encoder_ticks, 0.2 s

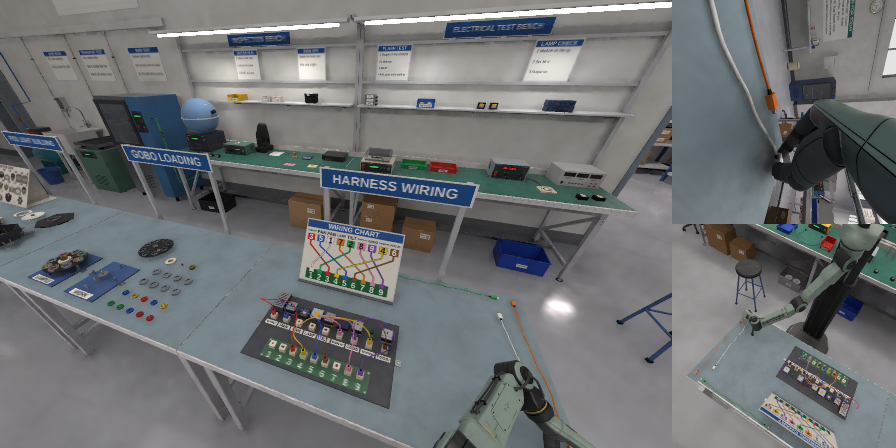R joints 29 34 46 -60 -87 45, 469 -452 819, -69 -18 -70, 16 -98 10, 2, tips 18 41 148, 21 70 151, 8 54 76, -13 52 67. Torso joints 673. Base. Head 22 32. Camera 113 34 1675, 78 32 -53, 38 -93 0
2383,2438,2576,1365,1054,2557,2,18,41,148,21,70,151,8,54,76,-13,52,67,673,0,0,2048,2300,2414

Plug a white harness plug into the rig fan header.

2384,2396,2680,1368,1050,2558,0,21,57,143,24,53,145,8,54,76,-13,51,68,673,0,0,2048,2299,2414
